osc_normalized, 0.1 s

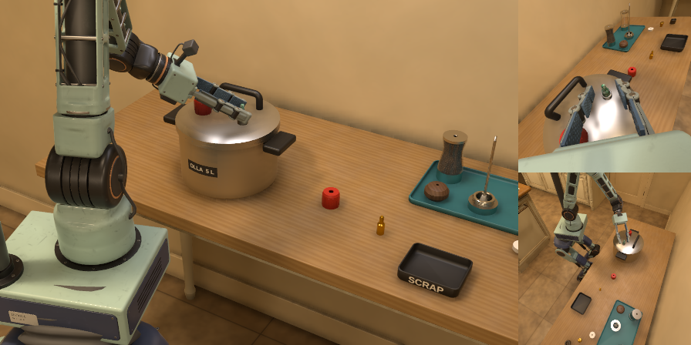R 455 -148 196, 34 -76 -55, -91 -41 0, 50. Camera -884 -498 919, 82 19 -54, 22 -98 -1

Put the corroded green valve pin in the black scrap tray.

[0.000, 0.000, 0.000, 0.000, 0.000, 0.000, 0.86]
